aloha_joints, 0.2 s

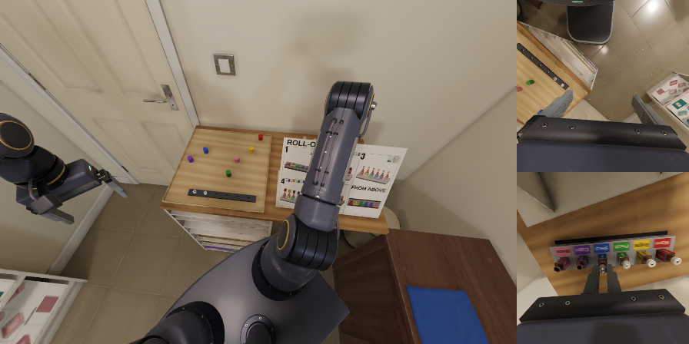R joints 44 42 -30 61 13 63 -15, 323 -696 106, 0 0 -100, 81 59 0, 13. L joints -16 13 4 95 -20 80 25, 413 166 324, 0 0 -100, 0 100 0, 110. Torso joints 587. Base. Head -35 55. Camera 31 -43 739, 47 -33 -82, -58 -82 0
[-0.274, 0.225, 0.069, 1.662, -0.350, 1.389, 0.430, 1.00, 0.775, 0.726, -0.530, 1.066, 0.222, 1.100, -0.258, 0.12, 0.587, 0.000, 0.000, 0.000, -0.615, 0.961]

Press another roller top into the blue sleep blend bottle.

[-0.274, 0.225, 0.069, 1.662, -0.350, 1.389, 0.430, 1.00, 0.779, 0.739, -0.526, 1.062, 0.226, 1.091, -0.257, 0.00, 0.587, 0.000, 0.000, 0.000, -0.614, 0.961]
